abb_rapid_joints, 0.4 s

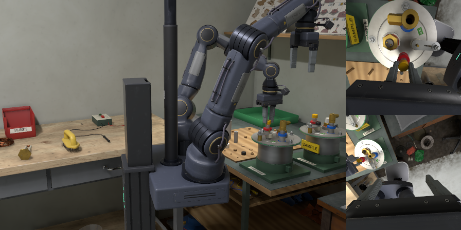R joints -18 17 16 59 -23 114 25, 413 -162 495, 0 0 -100, 0 -100 0, 110. L joints -23 24 -4 100 -19 64 -46, 435 121 225, -1 0 -100, -97 -26 0, 24. Torso joints 566. Base. Camera -293 -1360 655, 19 95 -25, 98 -20 -1
T_ROB_R: MoveAbsJ [-17.9,17.0,15.7,58.9,-23.4,114.4,25.5], vmax, fine, tool0;
T_ROB_R: g_MoveTo 110.0;
T_ROB_L: MoveAbsJ [-23.0,24.4,-4.1,99.6,-19.3,64.5,-46.3], vmax, fine, tool0;
T_ROB_L: g_MoveTo 24.3;
Set_torso [565.6];
Set_base [0.0,0.0,0.0];

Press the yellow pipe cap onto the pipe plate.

T_ROB_R: MoveAbsJ [-17.9,17.3,15.7,58.6,-23.5,114.5,25.4], vmax, fine, tool0;
T_ROB_L: MoveAbsJ [-22.6,25.5,-4.2,100.3,-19.5,62.7,-46.2], vmax, fine, tool0;
T_ROB_L: g_MoveTo 0.0;
Set_base [0.1,0.0,0.0];
